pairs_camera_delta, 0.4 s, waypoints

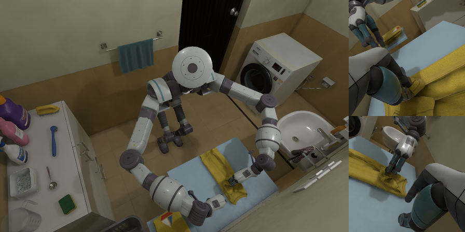R 235 509 1042, 11 51 85, 94 -33 8, 16, tips 21 32 153, 23 83 155, 9 54 93. L 390 434 1188, -20 62 76, 84 -29 46, 0, tips 19 -51 153, 32 -66 156, 7 -60 153. Base. Camera 2055, 6 -57 -82

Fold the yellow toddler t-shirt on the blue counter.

R: position x=+0 y=+1 z=+0 grip=-1 thumb thumb_x=+0 thumb_y=+0 thumb_z=+0 index index_x=+0 index_y=+0 index_z=+0 | L: position x=+11 y=-2 z=+2 rotation rx=-6.9 ry=-10.5 rz=+6.7 thumb thumb_x=+6 thumb_y=-29 thumb_z=-12 index index_x=-4 index_y=+24 index_z=-10 middle middle_x=+0 middle_y=+5 middle_z=-3 | base forward=+0 left=+0 turn_left=+0.0
